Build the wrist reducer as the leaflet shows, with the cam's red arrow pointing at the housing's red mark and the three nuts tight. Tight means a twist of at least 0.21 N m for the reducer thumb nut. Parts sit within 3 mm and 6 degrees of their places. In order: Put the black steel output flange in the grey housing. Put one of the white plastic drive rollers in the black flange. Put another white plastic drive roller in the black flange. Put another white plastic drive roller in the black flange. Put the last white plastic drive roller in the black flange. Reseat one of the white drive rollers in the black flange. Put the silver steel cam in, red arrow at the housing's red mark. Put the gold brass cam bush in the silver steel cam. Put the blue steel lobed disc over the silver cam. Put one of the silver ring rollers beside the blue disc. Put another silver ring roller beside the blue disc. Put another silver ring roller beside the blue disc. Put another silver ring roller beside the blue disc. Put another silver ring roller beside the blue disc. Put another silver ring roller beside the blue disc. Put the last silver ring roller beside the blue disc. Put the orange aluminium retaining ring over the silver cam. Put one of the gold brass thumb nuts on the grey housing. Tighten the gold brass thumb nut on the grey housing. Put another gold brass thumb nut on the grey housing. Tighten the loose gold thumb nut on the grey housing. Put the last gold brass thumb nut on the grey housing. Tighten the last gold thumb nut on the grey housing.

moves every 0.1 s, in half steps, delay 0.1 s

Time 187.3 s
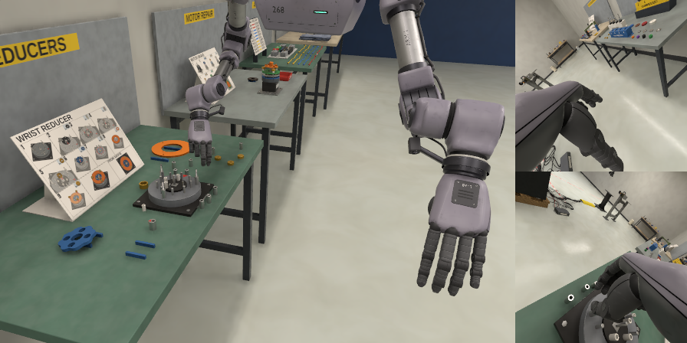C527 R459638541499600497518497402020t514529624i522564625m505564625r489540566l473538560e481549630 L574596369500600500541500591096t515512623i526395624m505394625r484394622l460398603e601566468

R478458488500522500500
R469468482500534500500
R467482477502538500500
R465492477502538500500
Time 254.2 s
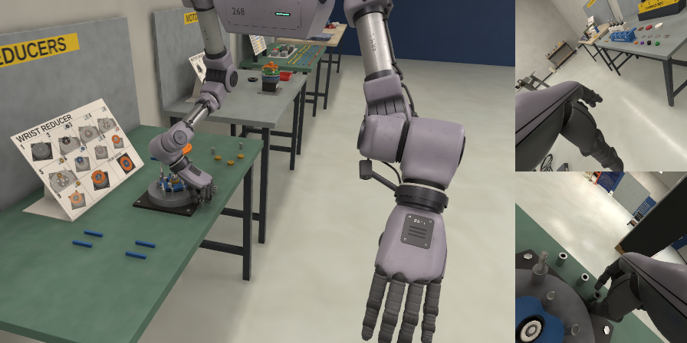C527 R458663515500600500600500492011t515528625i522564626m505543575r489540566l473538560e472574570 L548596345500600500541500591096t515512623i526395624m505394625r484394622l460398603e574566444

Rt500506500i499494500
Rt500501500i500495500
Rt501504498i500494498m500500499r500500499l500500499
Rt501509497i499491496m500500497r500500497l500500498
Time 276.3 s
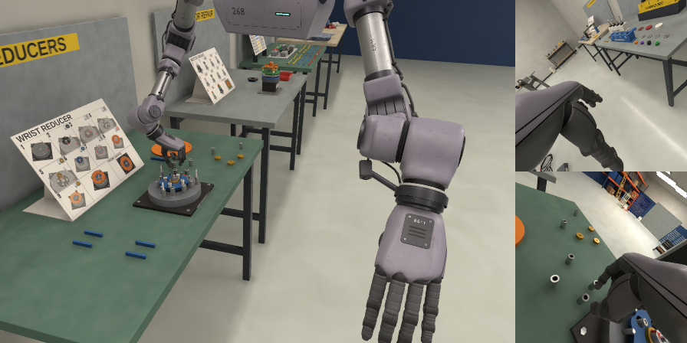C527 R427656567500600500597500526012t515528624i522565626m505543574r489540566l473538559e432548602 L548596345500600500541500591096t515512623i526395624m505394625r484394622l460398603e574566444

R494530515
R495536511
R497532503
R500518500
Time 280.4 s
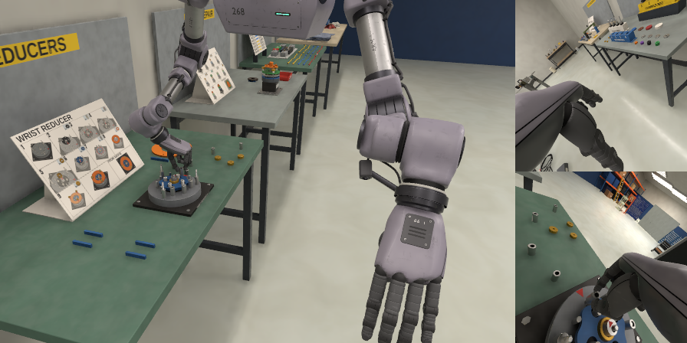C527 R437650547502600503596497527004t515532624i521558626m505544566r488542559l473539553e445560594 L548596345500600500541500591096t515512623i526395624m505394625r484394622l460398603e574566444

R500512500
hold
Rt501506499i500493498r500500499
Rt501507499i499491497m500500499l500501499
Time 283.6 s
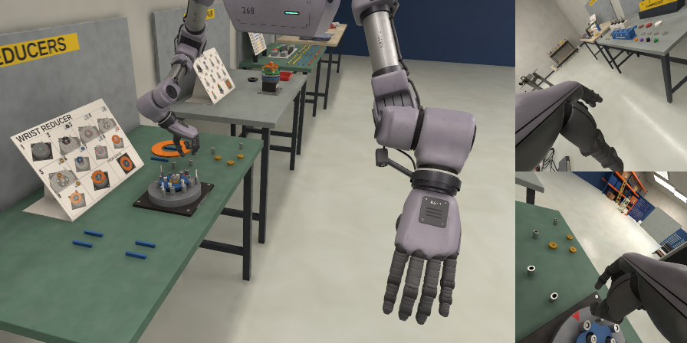C527 R445639559502600503595497530012t515527624i522565626m505543574r489540566l473538559e443552613 L562596361500600500538500592096t515512623i526395624m505394625r484394622l460398603e585566461

B441506514
B437506516
B435506516
B434507517
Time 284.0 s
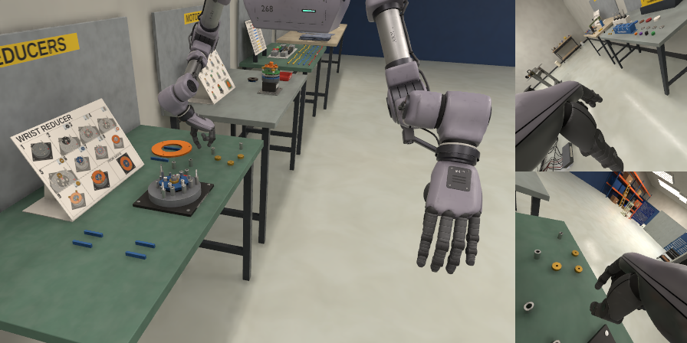C527 R455639577502600503594497533012t515527624i522565626m505543574r489540566l473538559e450552628 L580596384500600500535500594096t515512623i526395624m505394625r484394622l460398603e597566481

B433507517
B434506516
B435506516
B440506515
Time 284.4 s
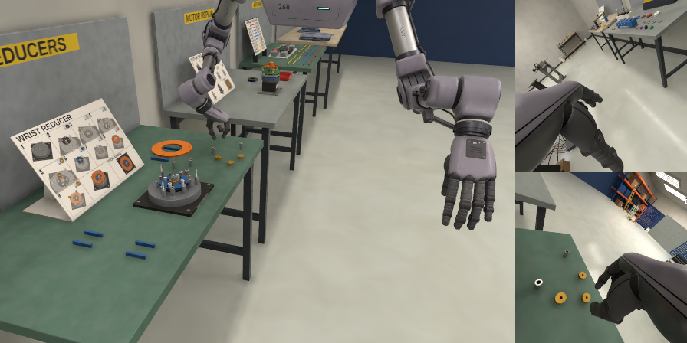C527 R468639603501600503592497539012t515527624i522565626m505543574r489540566l473538559e461552655 L604597417500600500529500596096t515512623i526395624m505394625r484394622l460398603e617566518

B445506514
B453505512
B459504511
B468503508
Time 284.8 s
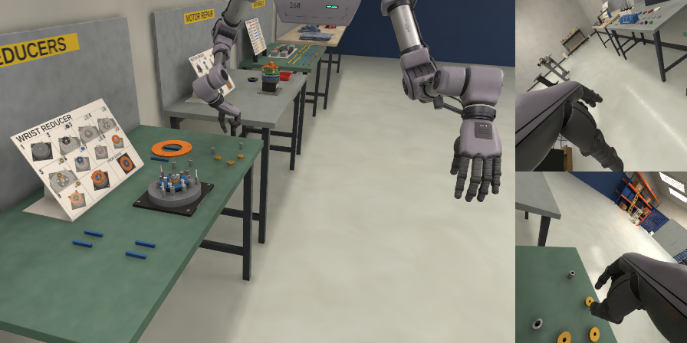C527 R476639620501600503591497542012t515527624i522565626m505543574r489540566l473538559e467552672 L619596440500600500525500597096t515512623i526395624m505394625r484394622l460398603e628566541

B477502506
B486502503
hold
hold
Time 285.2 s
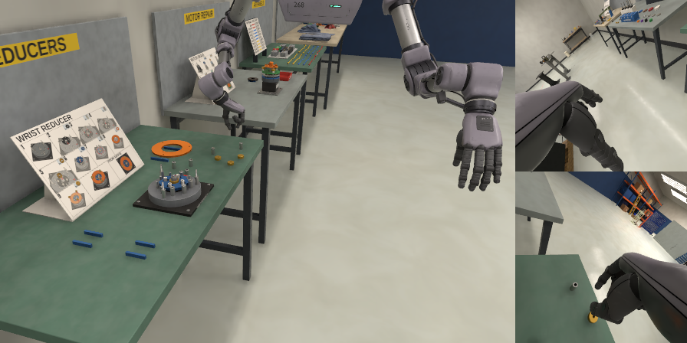C527 R479639625501600503590497543012t515527624i522565626m505543574r489540566l473538559e469552678 L623597447500600500524500597096t515512623i526395624m505394625r484394622l460398603e632566549

hold
hold
hold
hold
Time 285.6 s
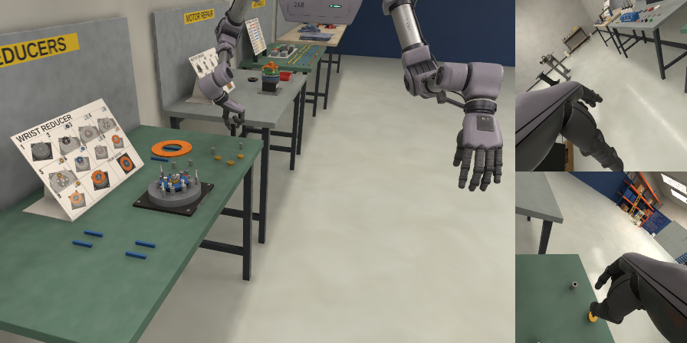C527 R478639625501600503590498543012t515527624i522565626m505543574r489540566l473538559e469552677 L623596446500600500524500597096t515512623i526395624m505394625r484394622l460398603e631566548

R487490484500508500500
R474484465500516500500
R454492443500524500500
R444506426498532500500
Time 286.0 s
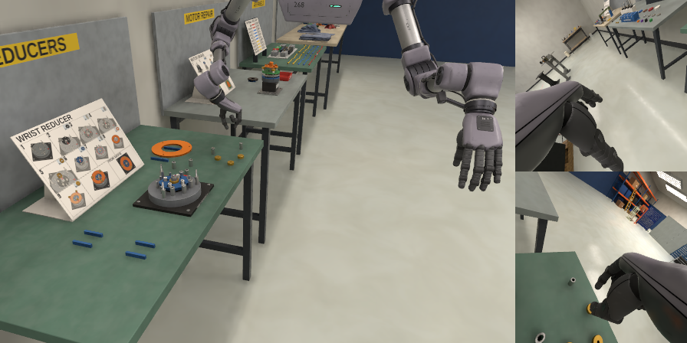C527 R473637618501600503594498533012t515527624i522565626m505543574r489540566l473538559e459550673 L623596446500600500524500597096t515512623i526395624m505394625r484394622l460398603e631566548

R438514419498536501500
R436518418498536501500
R438520419498536501500
R436522416498538501500
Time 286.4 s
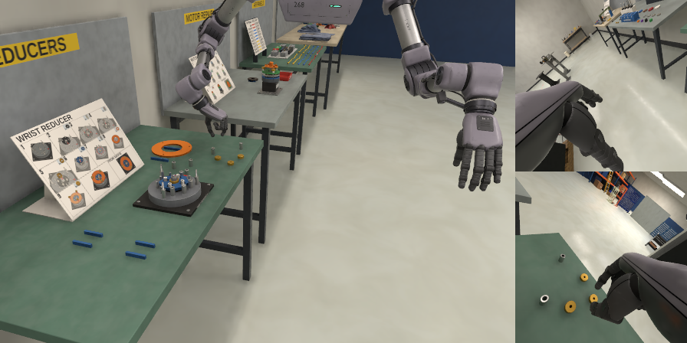C527 R459641600501600502600499506012t515527624i522565626m505543574r489540566l473538559e451553661 L623596446500600500524500597096t515512623i526395624m505394625r484394622l460398603e632566549

R440524419498536501500
R439526421498536501500
R438530419500536502500
R441530423500534502500
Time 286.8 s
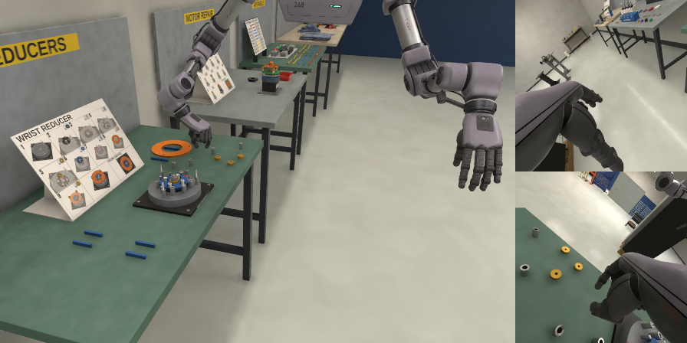C527 R446647582501600501598499478012t515527624i522565626m505543574r489540566l473538559e450561647 L623596446500600500524500597096t515512623i526395624m505394625r484394622l460398603e631566549

R446534429498532501500
R452536436499528504500
R469532457499518504500
R486526480500508502500
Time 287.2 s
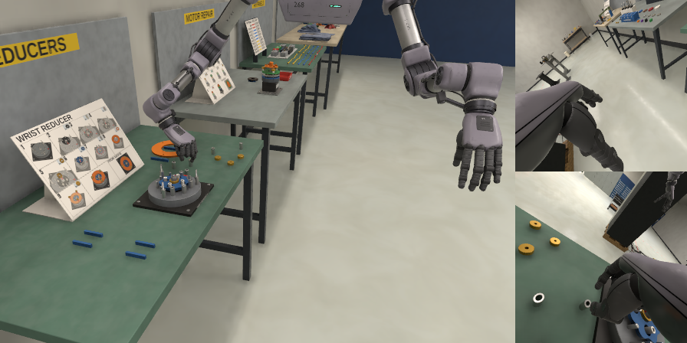C527 R436654568501600500591499459012t515527624i522565626m505543574r489540566l473538559e452566632 L623596446500600500524500597096t515512623i526395624m505394625r484394622l460398603e631566549

R495518497
R499506498
R500500500500500502500
hold
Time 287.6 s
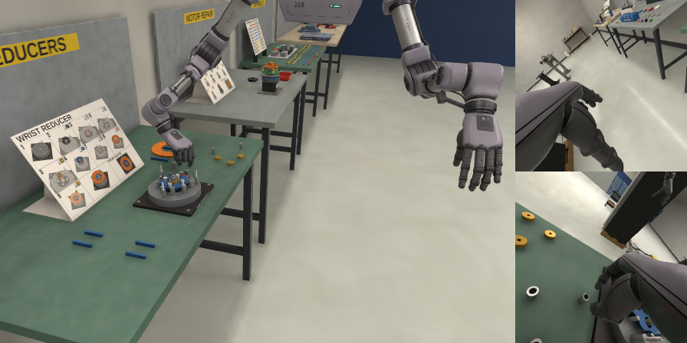C527 R435656568500600500591500458012t515527624i522565626m505543574r489540566l473538559e453567630 L623596446500600500524500597096t515512623i526395624m505394625r484394622l460398603e632566549

R501502502
R504516507
R507530514
R506534510
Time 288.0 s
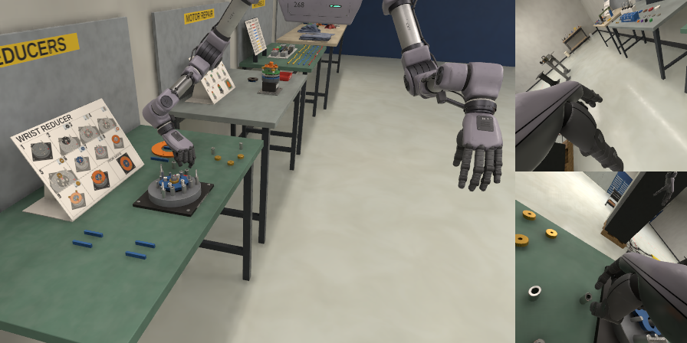C527 R436659569500600500591500458012t515527624i522565626m505543574r489540566l473538559e454568630 L623596446500600500524500597096t515512623i526395624m505394625r484394622l460398603e632566548

R503530505
R502518500
hold
R498500500
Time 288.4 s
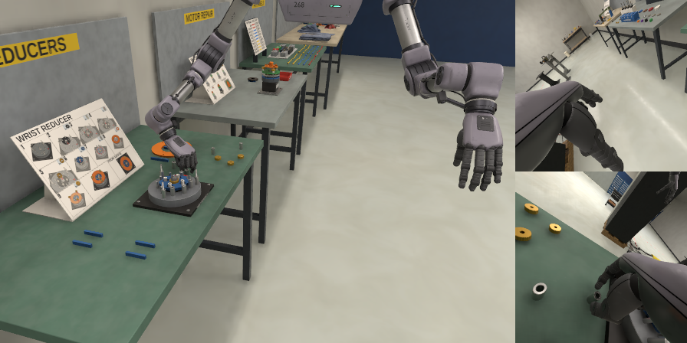C527 R436663570500600500591500458012t515527624i522565626m505543574r489540566l473538559e456569627 L623596446500600500524500597096t515512623i526395624m505394625r484394622l460398603e632566548

hold
Ri500497500
Rt500503501i500494500
hold
Rt500504500i500494499
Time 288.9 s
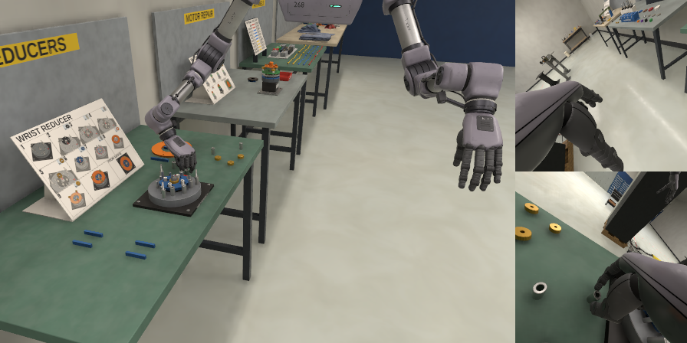C527 R436663570500600500591500458008t515529625i522561626m505543574r489540566l473538559e456569627 L623596446500600500524500597096t515512623i526395624m505394625r484394622l460398603e632566548

Rt500506500i500494500
Rt500506500i500494500
Rt500502499i500498499
Rt501506498i500494497m500500499r500500499l500500499
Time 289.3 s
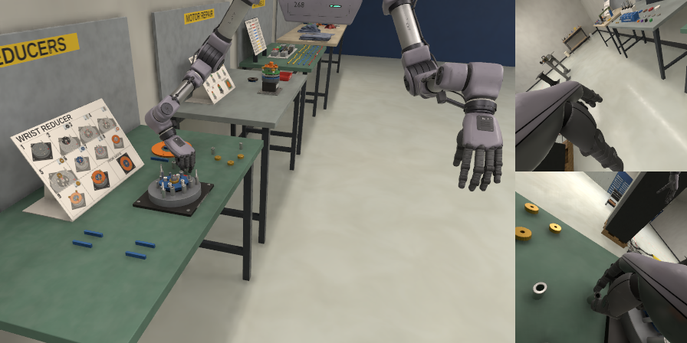C527 R436663570500600500591500458004t515532625i521558627m505543574r489540566l473538559e456569627 L623596446500600500524500597096t515512623i526395624m505394625r484394622l460398603e632566548

Rt501510496i499490495m500500497r500500497l500500497
Rt501511496i499489495
R499496498500502500500t502512497i499489496m500500497r500500497
R495478488500508500500m500500497r500500497l500500498
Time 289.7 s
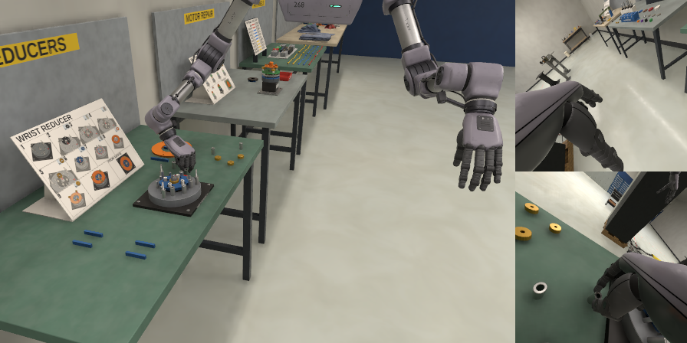C527 R436663570500600500591500458003t514532624i521557625m505544571r489540563l473538556e455569627 L623596446500600500524500597096t515512623i526395624m505394625r484394622l460398603e632566548

R490460475500516500500m500500497l500500498
R482450458500526500500i499488496m500500497r500500497l500500498
R475448444500536500500m500500497r500501497l500501498
R472450437500540500500
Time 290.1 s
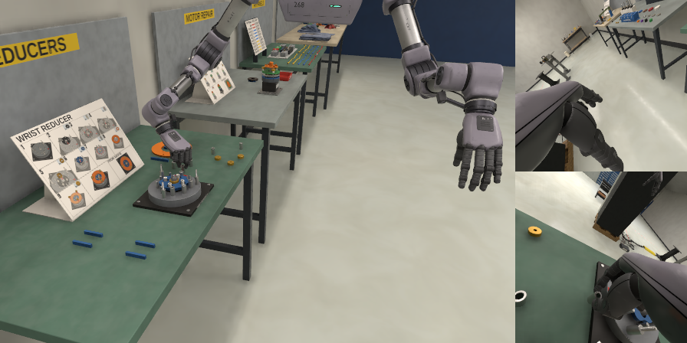C527 R432653561500600500581501441002t514533624i521557626m505544567r489540559l473538554e452566630 L623596446500600500524500597096t515512623i526395624m505394625r484394622l460398603e632566548

R474456440498538500500m500500497r500501498l500501498
R475460442498536500500
R478470449500532500500m500501497r500501498l500501498
R484488463500522500500
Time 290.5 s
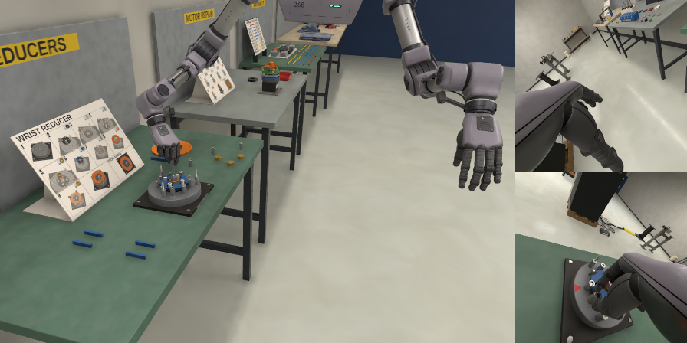C527 R427645549500600500562500422003t514533624i521557626m505544564r488542557l472539552e450565628 L623596446500600500524500597096t515512623i526395624m505394625r484394622l460398603e632566548

R491504479500512500500
R498506493500506500500
hold
R500500502500500502500
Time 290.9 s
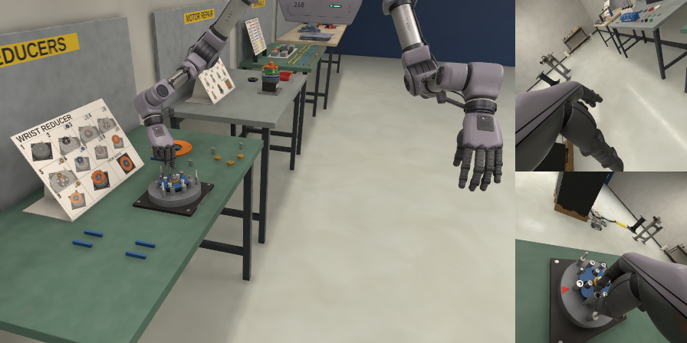C527 R426645546500600501557500418003t514533624i521557626m505545563r488542556l472540551e450566626 L623596446500600500524500597096t515512623i526395624m505394625r484394622l460398603e632566548

R498500500
hold
hold
R501504502496500501500
R503506503493500502500
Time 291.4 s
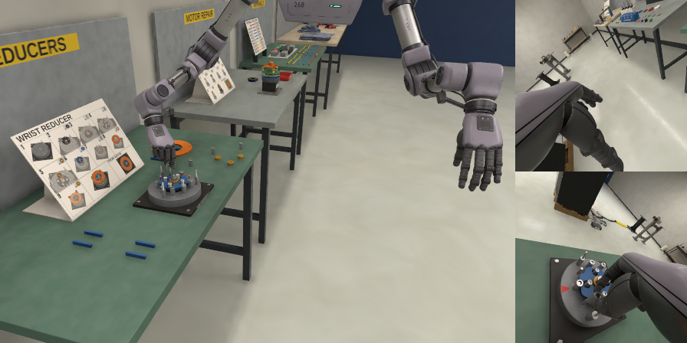C527 R426645546500600500557500418003t514533624i521557626m505545563r488542556l472540551e450566627 L623596446500600500524500597096t515512623i526395624m505394625r484394622l460398603e632566548

R503510503497500503500
R502514500
R500522498
R500530500
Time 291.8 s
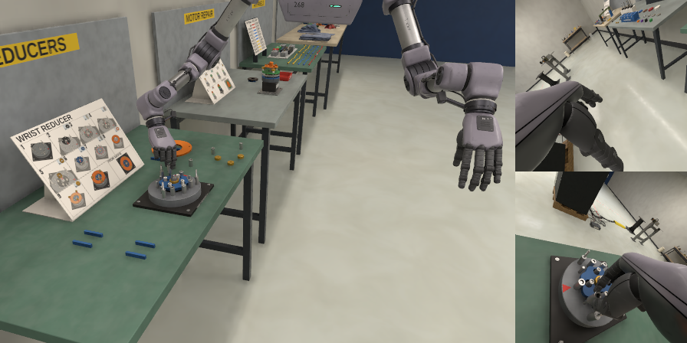C527 R426647546498600498557499418003t514533624i521557626m505545563r488542556l472540551e451567627 L623596446500600500524500597096t515512623i526395624m505394625r484394622l460398603e632566548

R500530500t504511497i499488495r500501500l500501500
R500524500
R500512500
hold
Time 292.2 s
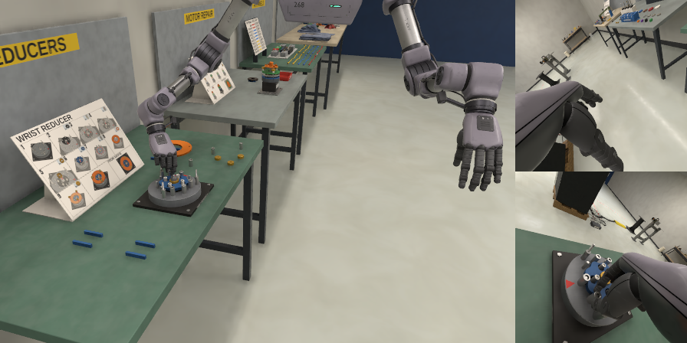C527 R426653546498600498557499418003t516532625i521556625m505545563r488543556l472540551e453568623 L623596446500600500524500597096t515512623i526395624m505394625r484394622l460398603e632566548

hold
Rt501506498i500495498
Rt499500500i500500501
Rt500499500i500501500
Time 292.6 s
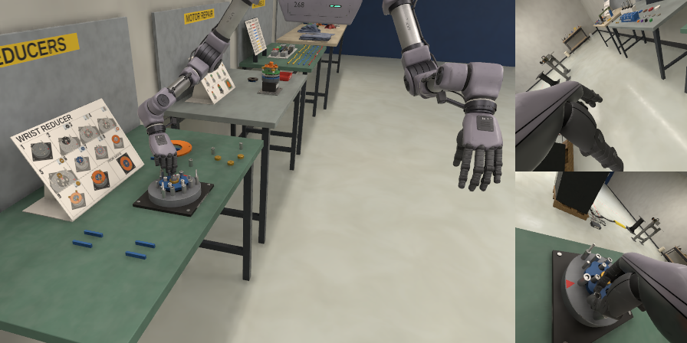C527 R426653546498600498557499418004t516531625i521556625m505545563r488543556l472541551e453568623 L623596446500600500524500597096t515512623i526395624m505394625r484394622l460398603e632566548

hold
Rt501500500i500502500
R500504502t500499500i500502500
Rt500495500i500507500m500500501
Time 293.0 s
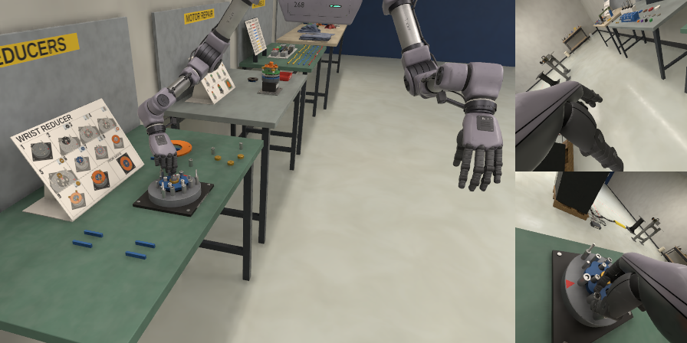C527 R426653546498600498557499418006t516530625i521557625m505545563r488543556l472541551e453568622 L623596446500600500524500597096t515512623i526395624m505394625r484394622l460398603e632566548

Ri501510500m500499505r500498504l500498504
Rt500498500i501511501m500500506r500497506l500499504
Rt500501499i501510501m500500506r500498507l500499504
R500490500i501508501m500500506r500499506l500499504
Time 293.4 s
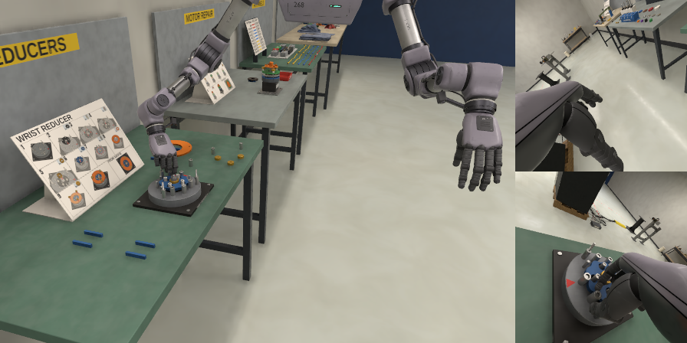C527 R426653546498600498557499418013t515526625i522564624m505544568r489540560l473539554e453568622 L623596446500600500524500597096t515512623i526395624m505394625r484394622l460398603e632566548

R501470504m500499505r500500504l500499504
R496460526i500499501l500499503
R487466559i500496500m500500502r500500501l500499502
R484482582500500498500i500495500
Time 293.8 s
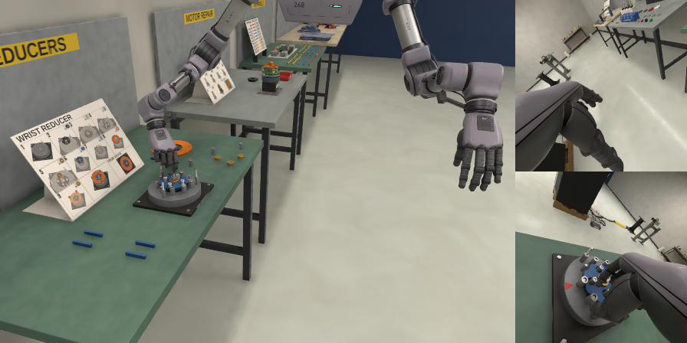C527 R425648548498600498557500418014t516528624i523570625m505543573r489540565l473538558e451566628 L623596446500600500524500597096t515512623i526395624m505394625r484394622l460398603e632566548

R481498592
R482514588501500496500
R482522590503500497500
R481528584
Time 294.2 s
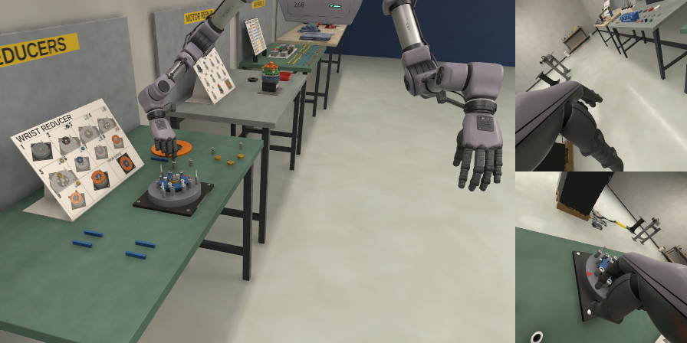C527 R422647567499600498557499418012t516528624i522565625m505544574r489540566l473537559e444557643 L623596446500600500524500597096t515512623i526395624m505394625r484394622l460398603e632566548

R485530570
R489530553
R495528530502500499500
R498520510
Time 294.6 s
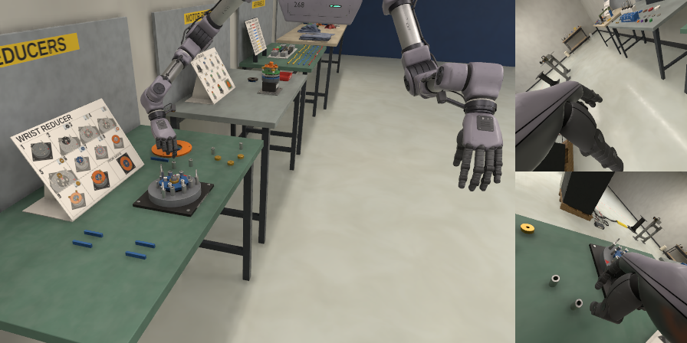C527 R418653583499600499557500418012t516528624i522565625m505544574r489540566l473537559e442553648 L623596446500600500524500597096t515512623i526395624m505394625r484394622l460398603e632566548

R500508502
hold
hold
hold
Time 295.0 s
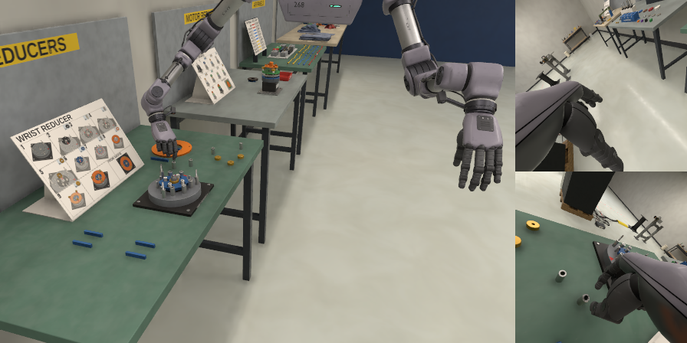C527 R418656585500600500557500418012t516528624i522565625m505544574r489540566l473537559e443555647 L623596446500600500524500597096t515512623i526395624m505394625r484394622l460398603e632566548

hold
hold
R500500498
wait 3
R505516505
